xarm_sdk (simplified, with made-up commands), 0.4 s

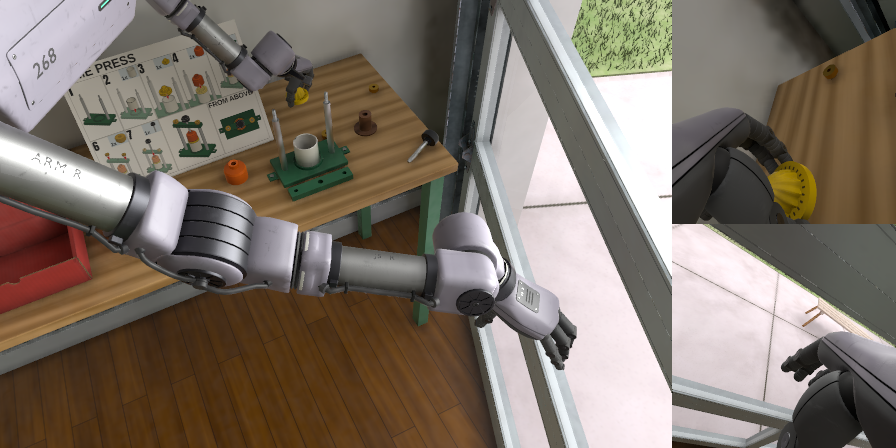R 622 24 184, 0 0 -100, 100 0 0, 96, tips 15 -12 123, 26 105 124, 5 106 125, -16 106 122, -40 102 103. L 49 627 86, -20 4 -98, -17 -99 -1, 51, tips 15 -12 124, 23 -78 125, 5 -79 125, -12 -42 57, -27 -38 53. Base. Camera 518 -442 961, -23 60 -77, 96 27 -7
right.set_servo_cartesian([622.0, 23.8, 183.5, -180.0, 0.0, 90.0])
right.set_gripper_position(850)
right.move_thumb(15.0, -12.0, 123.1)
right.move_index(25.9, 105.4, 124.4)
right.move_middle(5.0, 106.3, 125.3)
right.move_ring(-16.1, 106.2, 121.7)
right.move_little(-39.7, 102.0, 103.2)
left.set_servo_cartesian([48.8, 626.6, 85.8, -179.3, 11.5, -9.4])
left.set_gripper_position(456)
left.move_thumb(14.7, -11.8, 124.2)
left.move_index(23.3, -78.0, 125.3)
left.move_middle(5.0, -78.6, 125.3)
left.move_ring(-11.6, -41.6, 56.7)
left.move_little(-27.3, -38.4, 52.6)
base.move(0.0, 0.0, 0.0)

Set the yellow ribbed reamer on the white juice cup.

right.set_servo_cartesian([622.1, 23.3, 183.5, -180.0, 0.0, 90.0])
left.set_servo_cartesian([70.8, 555.1, 126.8, -179.6, 11.8, 8.0])
left.set_gripper_position(323)
left.move_thumb(15.8, -26.9, 122.5)
left.move_index(22.4, -69.6, 123.9)
left.move_middle(5.0, -71.2, 123.2)
left.move_ring(-11.6, -42.1, 56.2)
left.move_little(-27.3, -39.3, 51.8)
base.move(-0.1, 0.0, 0.0)
